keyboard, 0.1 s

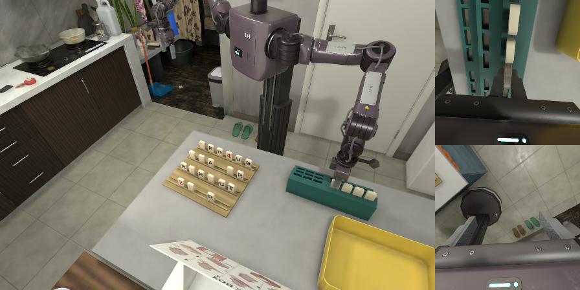R -300 553 1315, 0 100 0, -55 0 84, 110. L 419 817 607, 0 100 0, -47 0 -88, 11. Base. Camera 943, -5 69 72, 100 6 0

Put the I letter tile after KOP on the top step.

L> a1 z17
